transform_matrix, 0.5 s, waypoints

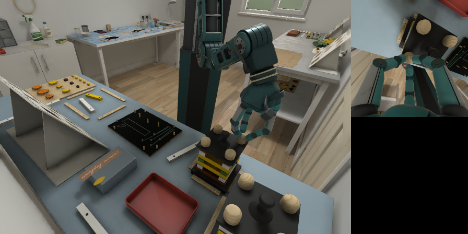R 466 187 167, 4 -11 -99, -52 -85 8, 18, tips 0 -17 153, 13 8 152, -16 9 152. Base. Camera 900 75 501, -80 -17 -58, -23 97 3
matrix: 0.856 -0.516 0.036 0.466 -0.510 -0.853 -0.114 0.187 0.089 0.080 -0.993 0.167; gripper: 0.018; thumb: 0.000 -0.017 0.153; index: 0.013 0.008 0.152; middle: -0.016 0.009 0.152
base: 0.000 0.000 0.000

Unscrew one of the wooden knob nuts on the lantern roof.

matrix: 0.598 -0.800 0.045 0.467 -0.793 -0.599 -0.111 0.189 0.116 0.030 -0.993 0.167; gripper: 0.016; thumb: 0.000 -0.016 0.153; index: 0.014 0.007 0.153; middle: -0.014 0.008 0.153
